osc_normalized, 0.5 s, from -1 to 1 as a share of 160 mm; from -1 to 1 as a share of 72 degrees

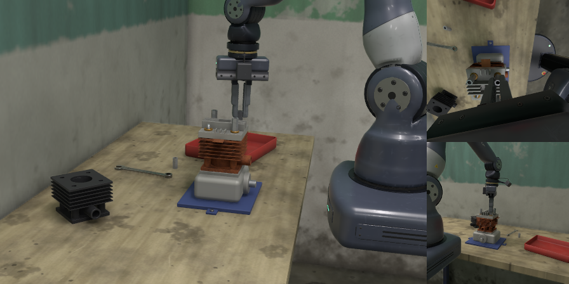R 381 -137 953, 0 0 -100, -97 -25 0, 11. Base. Camera 203 1101 1238, 18 -94 -27, -98 -20 3

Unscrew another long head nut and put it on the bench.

[0.003, -0.002, -0.004, 0.001, 0.006, 0.523, 0.62, 0.000, 0.000, 0.000]
